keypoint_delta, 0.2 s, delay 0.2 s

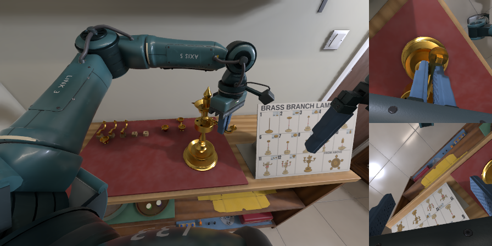R 260 145 110, 0 100 0, -90 0 44, 110. L 125 258 310, 2 100 -1, -75 1 -66, 9. Base. Head 26 37. Camera 487, 0 60 80, 100 0 0

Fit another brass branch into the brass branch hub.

R500500500 L500506500506499504493499493 B500500500
